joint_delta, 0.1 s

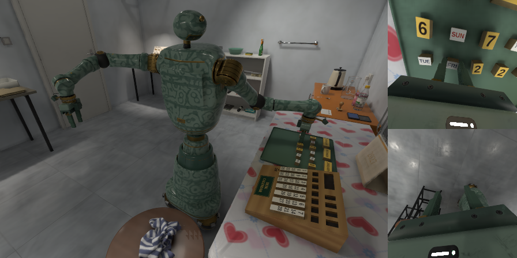R joints 110 58 -116 82 -107 88 -130, 531 -413 924, 0 0 -100, -81 -58 0, 55. L joints -39 10 103 72 83 -116 26, -248 598 776, -1 -1 -100, 100 2 -1, 26. Torso joints 302. Base. Camera 899 615 1369, -72 -50 -48, -57 82 -1

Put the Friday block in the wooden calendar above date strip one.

L485496507538546453547490
